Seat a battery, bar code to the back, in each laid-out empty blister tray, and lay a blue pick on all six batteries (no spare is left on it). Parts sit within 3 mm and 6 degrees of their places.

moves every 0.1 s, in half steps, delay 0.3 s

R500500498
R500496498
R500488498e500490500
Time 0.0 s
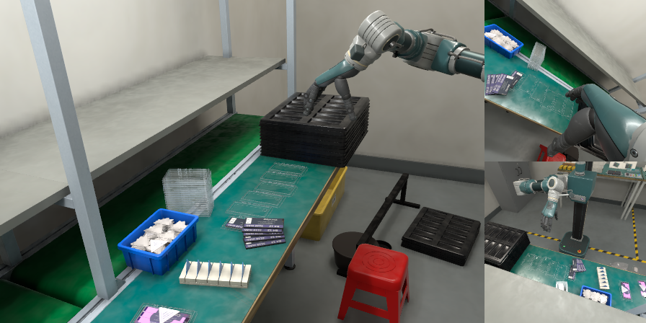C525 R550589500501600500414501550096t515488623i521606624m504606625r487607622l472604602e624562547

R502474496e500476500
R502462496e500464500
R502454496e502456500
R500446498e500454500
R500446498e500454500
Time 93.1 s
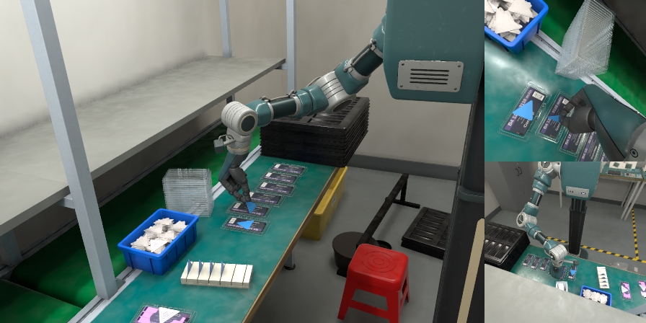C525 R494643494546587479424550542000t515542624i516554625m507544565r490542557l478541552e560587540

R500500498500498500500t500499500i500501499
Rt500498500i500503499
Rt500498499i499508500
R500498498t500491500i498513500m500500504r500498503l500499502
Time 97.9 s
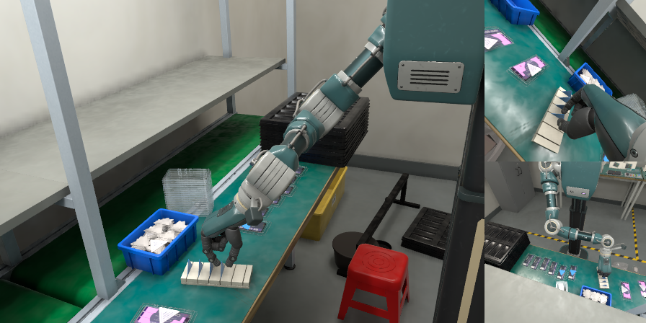C525 R483642427500600500401500516003t515534624i516561625m506543574r490540566l478539560e543588498

R498498500t500505500i500495500
Rt500504500i500495500
R500500500t500504500i501495500
Ri501496500
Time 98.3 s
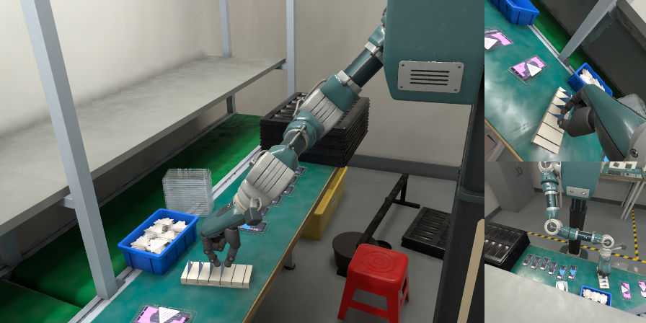C525 R482641427500600500401500516000t515538624i516557626m506544574r490540566l478539560e542588498

Rt500504498i501495498m500500499r500500499l500500499
R502498500t500506498i501493497m500500497r500500497l501500497
R502494500
R502484500t501508498i501493498m500500497r500500497l501501497
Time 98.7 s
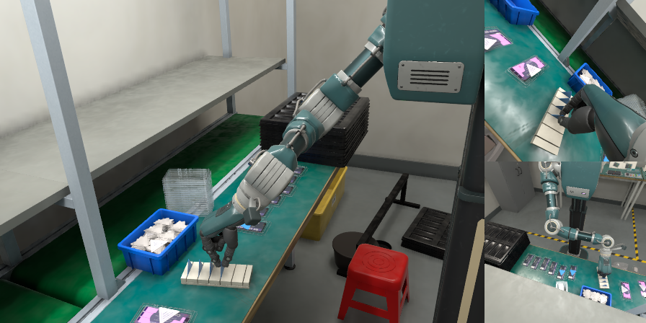C525 R482641427500600500401500516000t515540624i517553626m506544574r490540566l478539559e542588498

R502474502m500500497r500500497
R506468519m500500497r500500497l500500498e493490527
R512466541498500500500i501492497m500500497r500500497l500500498
R520472575497504492500
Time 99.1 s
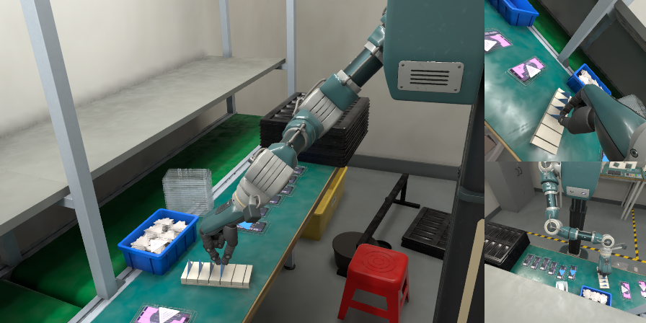C525 R482639427500600500401500516000t515541624i517553626m506544570r490540562l479540556e542587499

R526482599496508483500m500500497r500501498l500501498
R526492613496510477500e524498591
R528498616495512475500e529494590
R526498613495514473500m500501499r500501499l500501499e531490586
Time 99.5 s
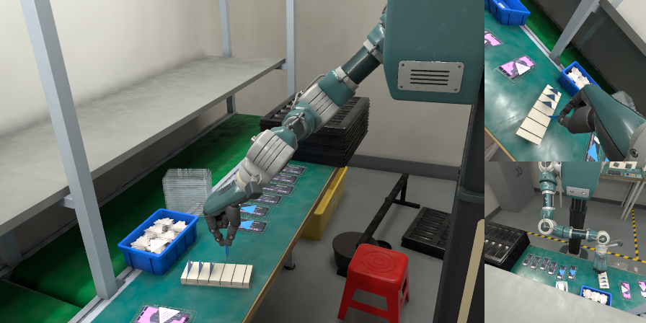C525 R485633440505600498402506519000t515541624i516553626m506544567r490540559l479540553e544587512

R528500612495514473500e536490580
R526500611495514473500e536488576
R528502614493514473500e541486573
R526502613493514471500e539484569
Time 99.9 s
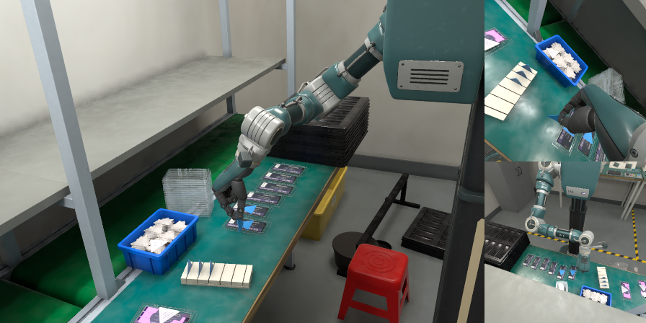C525 R491633464522597493407524527000t515541624i516553626m506545565r490542558l478541552e550585529

R528502614495514471500e540482563
R526506611495514473500e538480556
R525510607495514475500
R522516593494512477500
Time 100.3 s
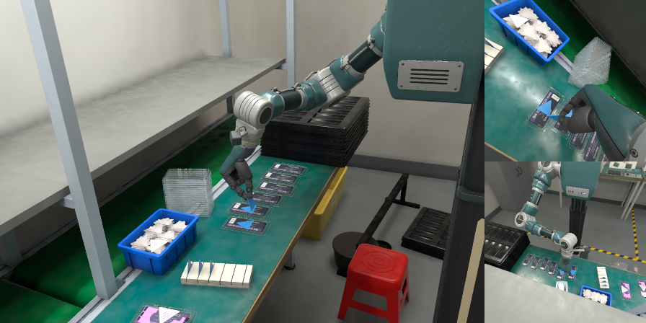C525 R497633487540591485416542534000t515541624i516553626m506545565r490542558l478541552e558582544

R518522572496508481500
R511526543497506488500
R506524521501504492500
R503516506
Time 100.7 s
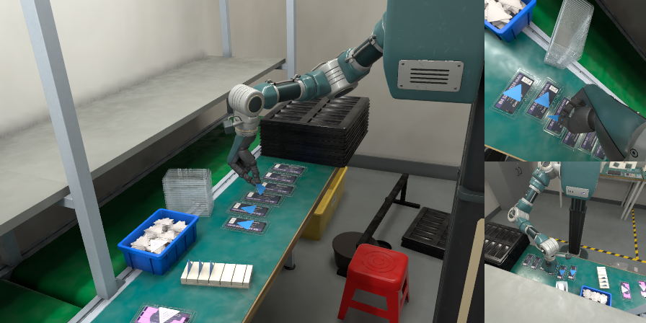C525 R502636506552583478427556539000t515541624i516553626m506545565r490542558l478541552e565579552

R500508500
R500504498
hold
R500500498500500500500
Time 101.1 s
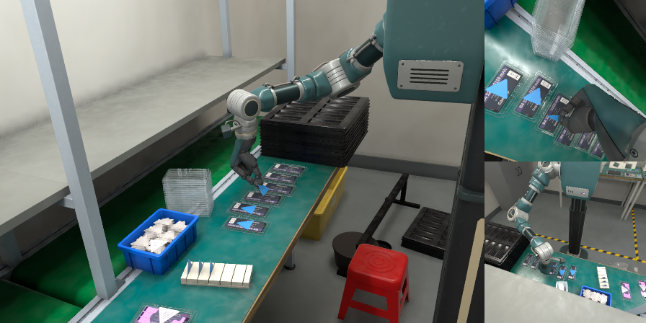C525 R503639509555581477430559540000t515541624i516553626m506545565r490542558l478541552e566580552

R500498498
R500500498
R502510496498498504500
R502520496497494506500
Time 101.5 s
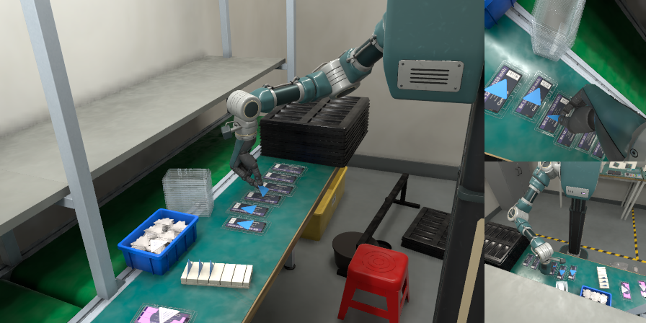C525 R503640509555581477430559540000t515541624i516553626m506545565r490542558l478541552e566580552

R502518498
R500510498500498502500
R500504496
hold
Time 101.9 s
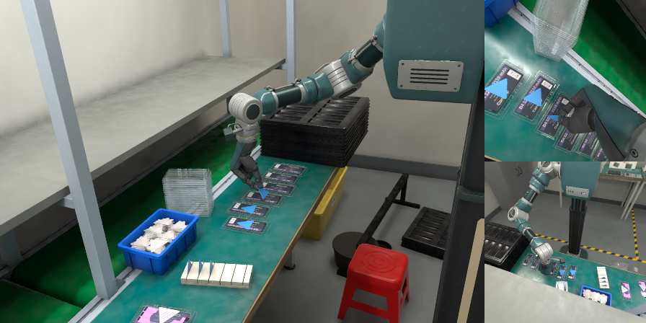C525 R503643509553582477427558537000t515541624i516553626m506545565r490542558l478541552e567581552

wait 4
R500500496
hold
hold
hold
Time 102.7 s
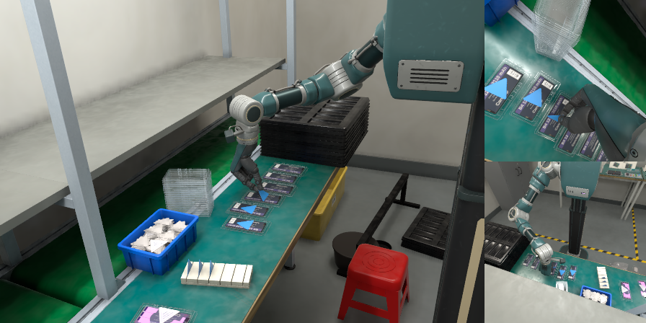C525 R503643509553582477427558537000t515541624i516553626m506545565r490542558l478541552e568581552

R502500500
R502502500500502500500
hold
hold
hold
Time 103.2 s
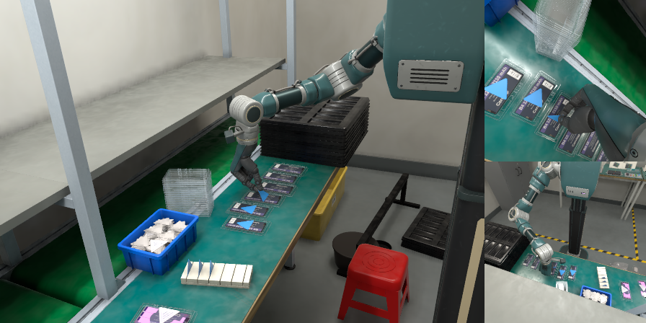C525 R503643509553582477427558537000t515541624i516553626m506545565r490542558l478541552e568581552

Rt501504499i501496499
Rt501500500i500499500
Rt500499500i500501500
R500498498500498500500t500498500i500501500
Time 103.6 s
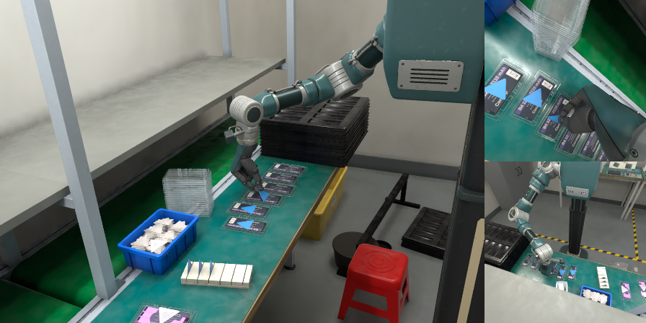C525 R503644509553582477428558538000t515541624i516553626m506545565r490542558l478541552e568581552

Rt500498500i500502500
Rt500497500i500503500
R500500498t500492500i499508500m500500502r500500502l500499501
R498500500500498502500t500492500m500501504r500500504l500500503
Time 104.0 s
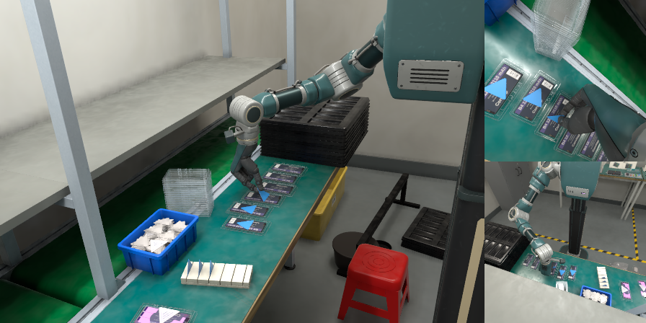C525 R503644509553582477427558537000t515539624i516555626m506545565r490542558l478541552e568581552

R490494503m500499506r500499503l501498505
R485484504m500500504l500499503
R485458504r500500502
R490436497502500500500i500500499m500500502r500500502l500500502
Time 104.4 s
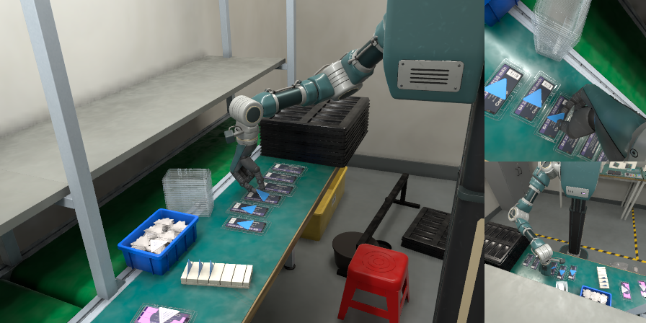C525 R502643510553582477426557536007t515531624i516562626m506545569r490541561l478540555e567581552

R486438460503496508500m500500502e474484499
R480460419504492517500r500500502
R475480395506490521500m500500501l501500501
R471492390508490521500m500499501r500500502
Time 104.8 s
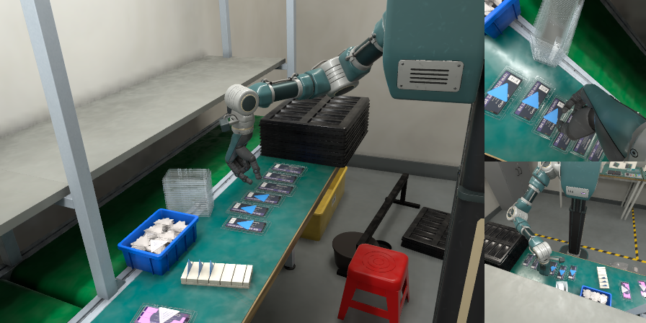C525 R499633508551583478425555536008t515531624i516562625m506544572r490541563l478540558e564578553

R474498389506490521500l500500501
R473498391506490523500m500499501r500499501
R475498391506490523500
R475498391506490523500e459508435
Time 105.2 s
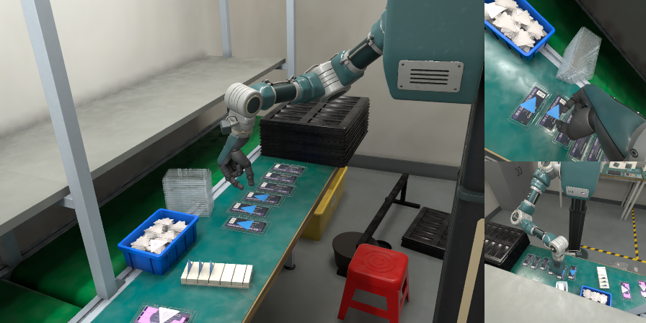C525 R493631487540591486415542533008t515530624i516563625m506544573r490541565l479540559e556581543

R473500391506490523500e459504431
R473498393506490523500e461502428
R475500391506490523500e464504422
R475500391506488523500e460494423
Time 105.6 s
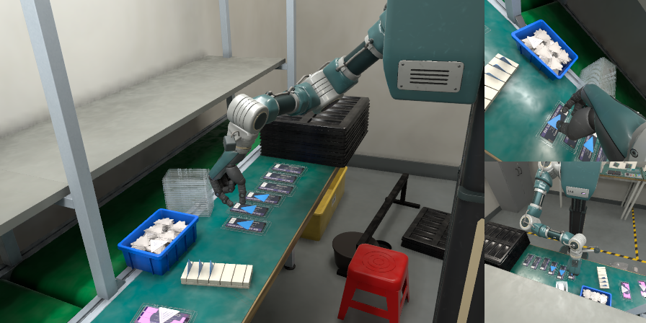C525 R487631465526596492408527527008t515530624i516563625m506543574r490540566l478540559e548583529

R473502393506490523500e462488422
R475504397506490521500e470490418
R479510411504492519500e482496426
R486514428504492517500
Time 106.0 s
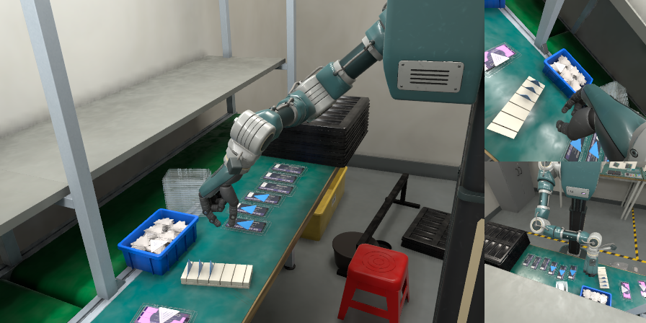C525 R481631444511599497403511521008t515530624i516563625m506543574r490540566l478540559e540582513

R491516455
R495516475
R499514490500500502500
R500508496
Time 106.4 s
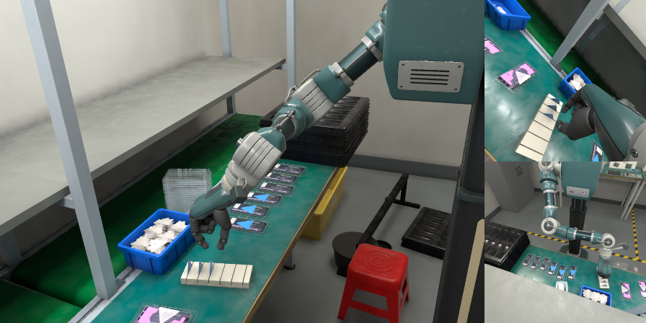C525 R477634429501600501401501516008t515530624i516563625m506543574r490540566l478540559e537582500

R502502500
hold
hold
hold
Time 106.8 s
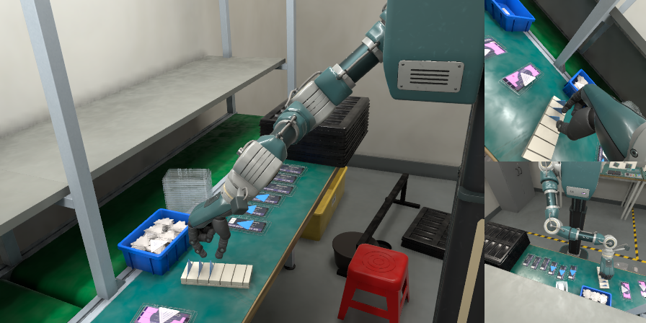C525 R476636427500600501401500516008t515530624i516563625m506543574r490540566l478540559e538582498

hold
hold
hold
R502500502
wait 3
R504516498498500500500t500501500
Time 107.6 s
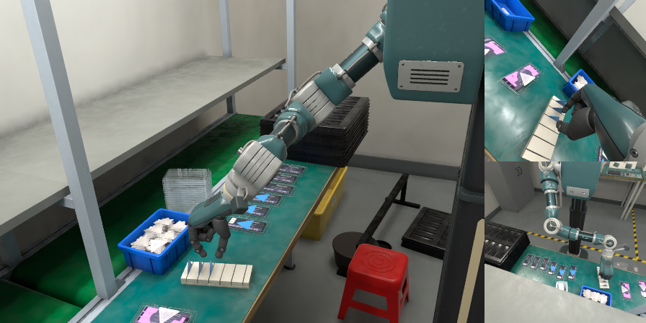C525 R476636428500600501401500516008t515530624i516563625m506543574r490540566l478540559e538582499

R504530498498500498500t500506499i500497499m500500499r500500499l501500499
R504530498t500502500i500499500m500500501r500500501l501499500
R502516498t500502499m500500501r500500501
R502508498t500505498i500496499m500500498r499500499l500500499
Rt500499500i500501500m500500499r499500500l500500501
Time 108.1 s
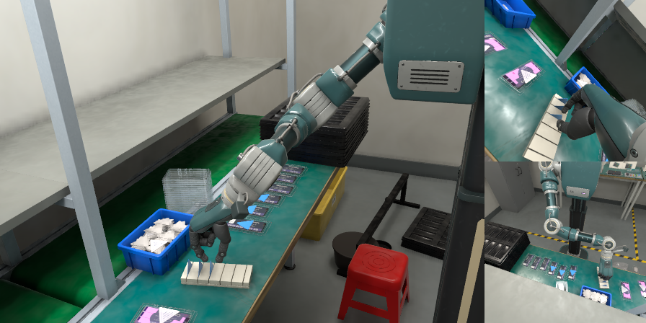C525 R477640427501600500401501516003t515534624i516561625m506543574r491540565l479539559e539584498

Rt500502500i500498500m500500499r500500499l500501500
R502498500t500504499i500497499m500500497r500500497l500500498
Rt500499501i500501501m500500501r500500501l500500501
R500498502t500501501i500499501l500500501
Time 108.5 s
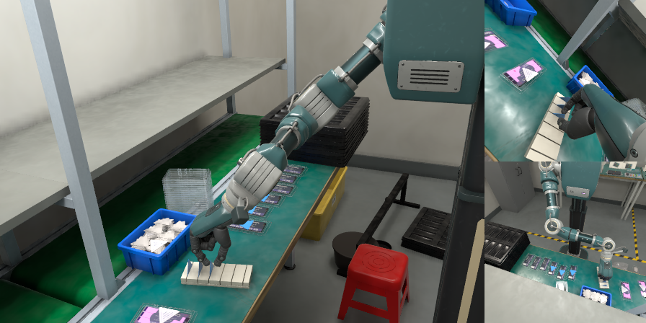C525 R477642427501600500401501516002t515535623i516560625m506543573r490540566l479539559e539584497

R498500502i500499501
R496500502t500503500i500496500
Rt500504500i501495500
R498498498i501495500
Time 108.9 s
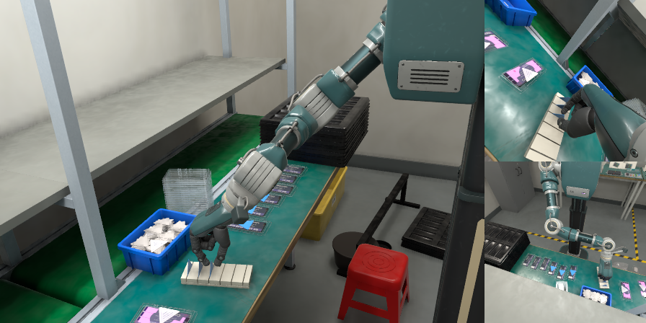C525 R476641428501600500401501516000t515537624i516559625m506543574r490540566l479539559e539584498

Rt500503500i501495500
R500498500t500501500i500498500
Rt500505498i500495497m500500499r500501498l500500499
R502498500t501507497i501494497m500500497r500500497l501500497
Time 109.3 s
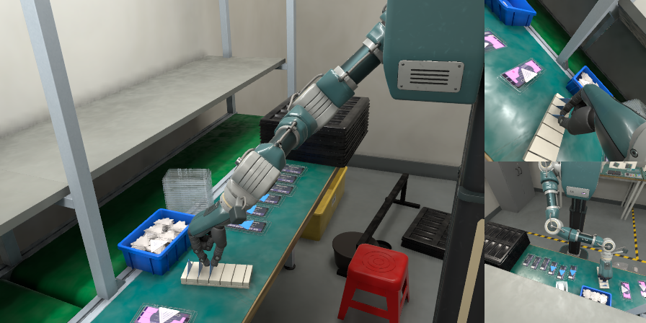C525 R476641427501600500401501516000t515540624i517554626m506543574r490540566l478539559e539584497

R502494500t500508497i501493497r500500497
R502484500m500500497r500500497l501500497
R504476502t500506499i501492498m500500497r500500497
R508468515m500500497r500500497l500500498e493492525
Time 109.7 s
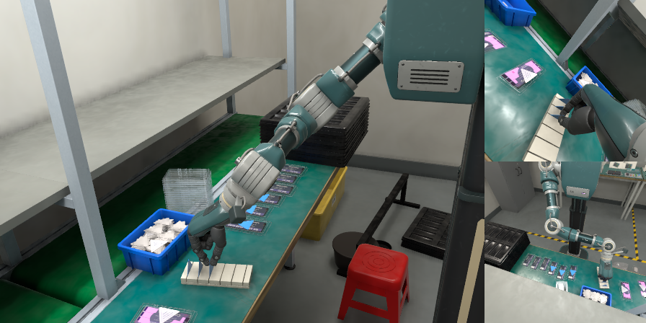C525 R476641428501600500401501516000t515541624i516553625m506543572r490540564l479539557e539584497

R516466536e497492546
R525470567498504496500t501507498m500500497r500501498l500501498e507498571
R535480590497506490500e519502586
R539490603496508483500e528504594
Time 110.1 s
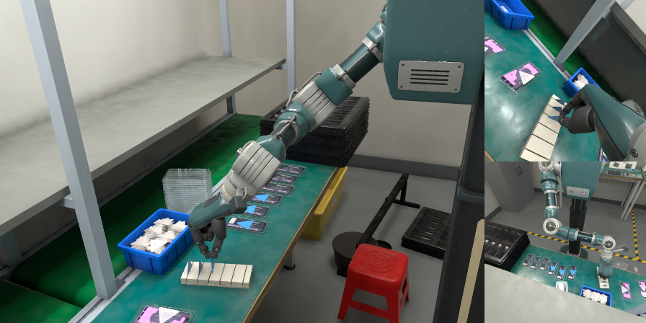C525 R477635431501600500401501516000t515541624i516553626m506543568r490540560l479540555e538583502

R539494603494510479500m500501498r500501498l500501499e533502590
R539498603494512477500e535498586
R539500603494512479500e539496583
R539500603496510479500e544492579
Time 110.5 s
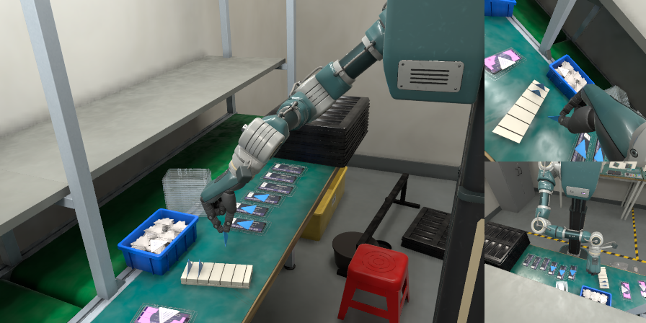C525 R485632450511599496403511521000t515541624i516553626m507544565r490541559l479541553e543583520

R539502603496510479500e546490575
R538502601494510479500e547486573
R538502601494512477500
R537500603494512479500
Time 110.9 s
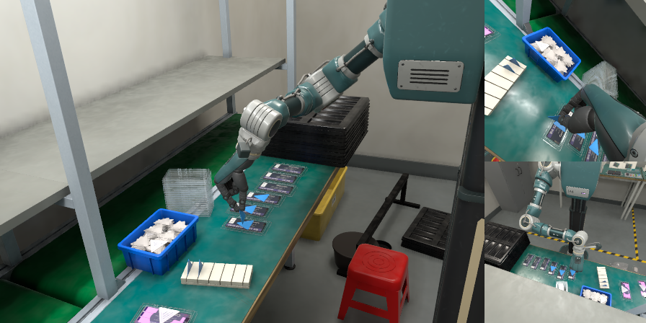C525 R493632471524597491407526528000t515541624i516553626m507545564r490541558l478541552e552582537

R539500603496512479500
R539502603496510479500
R538504601494510477500e549472553
R538508601494510479500e549470549
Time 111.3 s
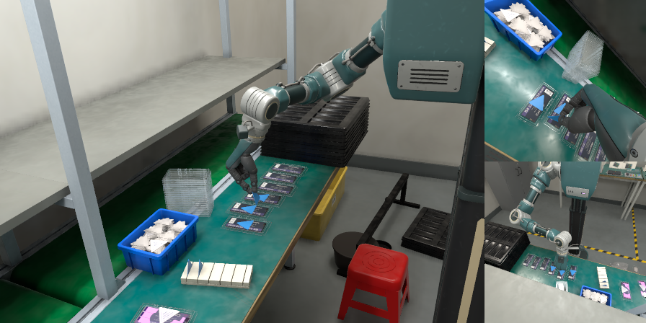C525 R501632493537592485415540534000t515541624i516553626m506545564r490541558l478541552e563579551

R536512598496512479500e548474543
R534520582496510481500
R525526563498508486500
R514526536499504492500
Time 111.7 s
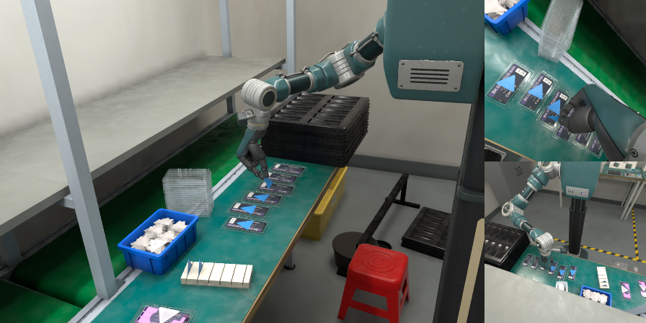C525 R509634513548585478424553538000t515541624i516553626m507545564r490541557l478541552e573573561

R508524519500502496500
R504516504500500498500
R502508500
R500502498500500500500
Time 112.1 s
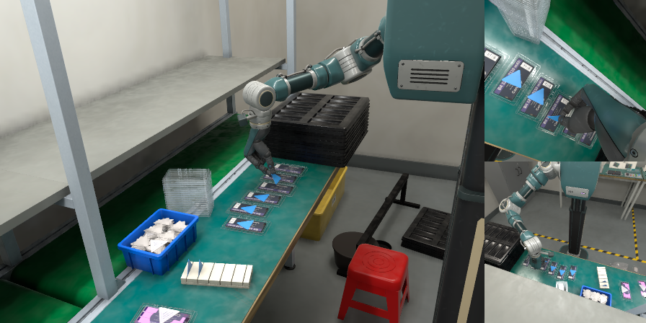C525 R513639523553581475430559540000t515541624i516553626m507545564r490541558l478541552e577573563

hold
hold
hold
hold
Rt502507497r499501500
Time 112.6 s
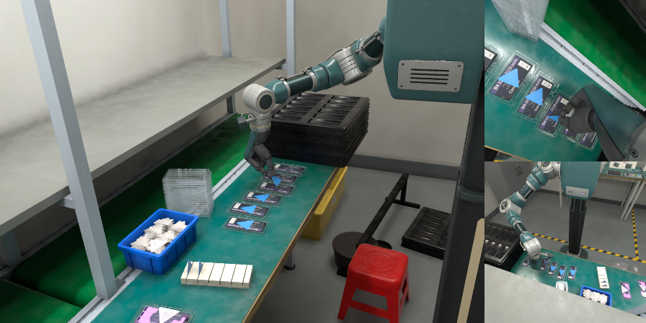C525 R513640523554580474430559540000t515541624i516553626m507545564r490541557l478541552e577573563

R501498494
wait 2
R500500498
hold
R500502498
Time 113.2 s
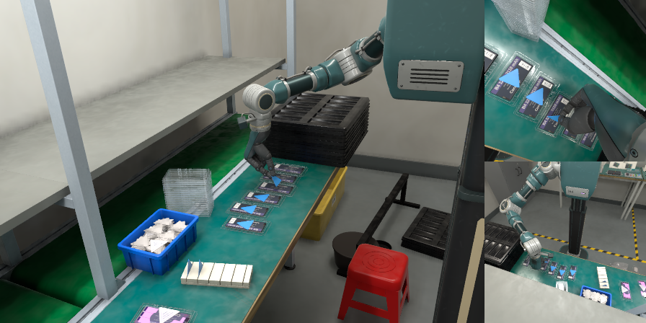C525 R513640523554580475430559540000t515541624i516553626m507545564r489542558l478541552e577573563

R502512498502502500500
R502522498504504502500
R502520498504504502500
R500510498
R500504498
hold
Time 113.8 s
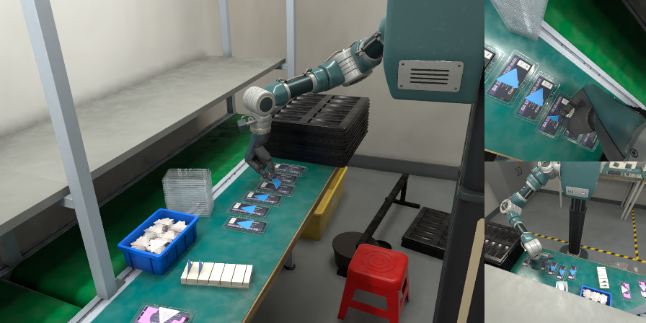C525 R513643523553581475431558542000t515541624i516553626m507545564r489542558l478541552e578575562

hold
hold
Rt501504499i501497499
Rt500501500i500499500
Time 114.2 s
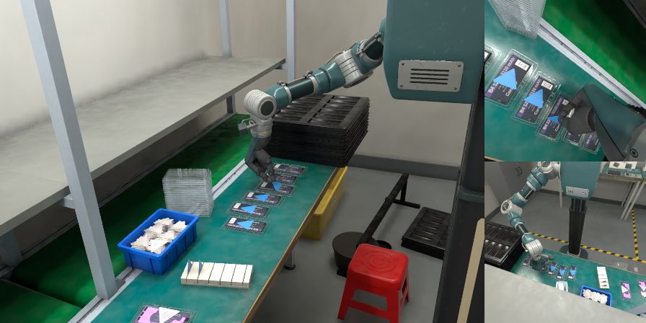C525 R513644523552581475431558543000t515541624i516553626m507545564r489542558l478541552e578575562

Rt500499500i500501500
R500498498500498500500t500498500i500501500
Rt500498500i500502500
Rt500497500i499503500
R500500498t500492500i499509499m500499503r500499502l500500502
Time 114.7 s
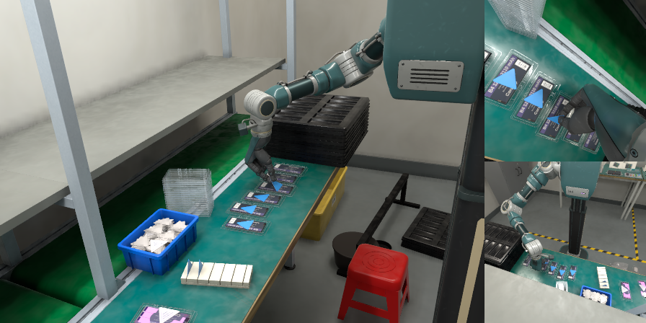C525 R513644523553581475431558543000t515540624i516554626m507545564r489542558l478541552e578575562

R498498500502498500500m500499505r501498504l500500503
R490494503i499506500r501497504l501498505
R483484506r500498503l500499503
R485458504m500500502r500500502
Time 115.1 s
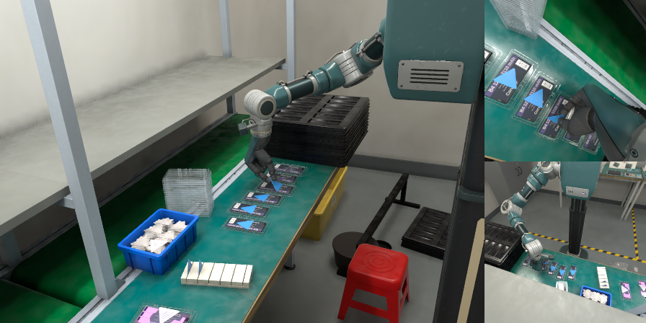C525 R513644523553581475430558542002t515534624i516559625m507544566r490541559l478541554e577575562

R488434495500500502500m500500502r500500502l500500502
R482438458501496508500m500500502r500500502
R470458420504492515500m500500502r500500502e460500482
R461478393506488519500m500500502l501499501
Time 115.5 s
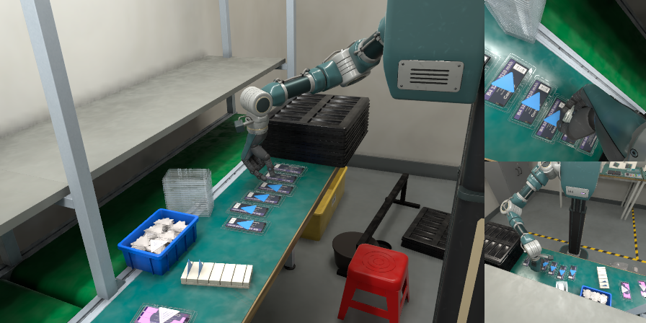C525 R510638524553582476430558542007t515531624i515564626m507543570r490539563l478540557e575572563

R458488389506488519500m500500502r500501501
R458496387504488519500m499500502r500501501
R460498387504488519500
R460498387506490521500
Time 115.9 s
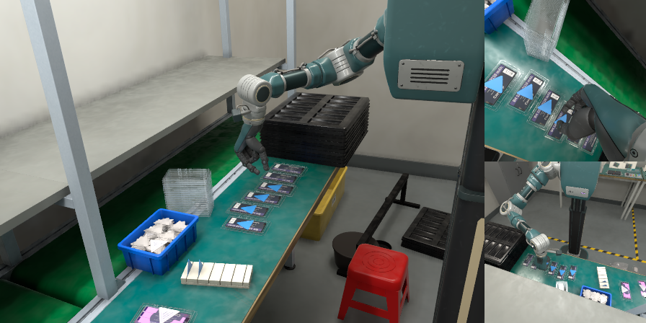C525 R503631509545587481422549539008t515531624i515564626m507543572r490539565l479539559e566574556

R460498387506490521500e442514436
R460498389504490521500
R459498391504488521500
R460500389506488521500
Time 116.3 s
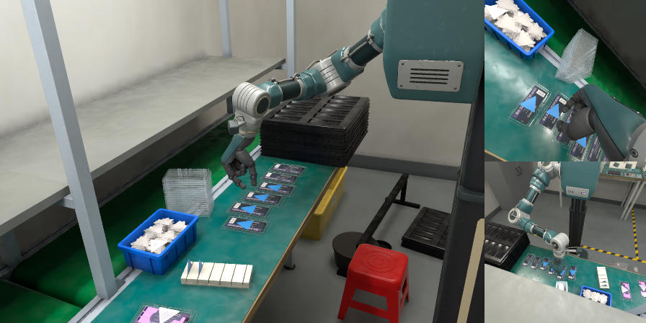C525 R494630486534593488413536534007t515531624i515564626m506543574r490540566l479539560e554579543

R460500389506488521500e453504417
R460498389506490521500e455498415
R460498389504490521500e459496413
R460502389504490521500e465496410
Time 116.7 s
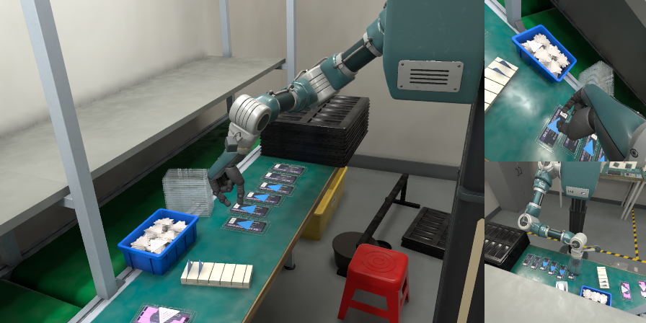C525 R485631464522597493407523528007t515531624i515564626m506543574r490540566l479539560e544581527

R461508393504488521500e472494408
R468512408504490519500
R475516429502492514500
R485518456501496508500
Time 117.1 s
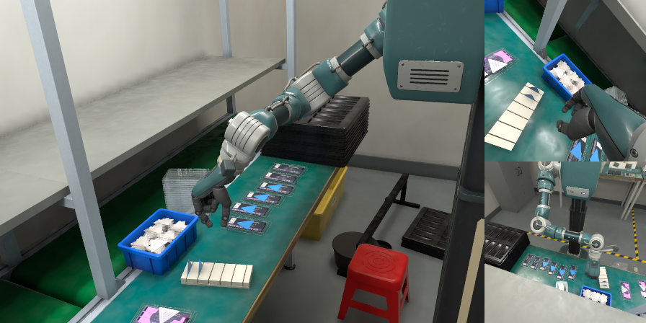C525 R476631442509600498403509521007t515531624i515564626m506543574r490540566l479539560e536580509

R493518475502498504500
R499514490
R500508496
hold
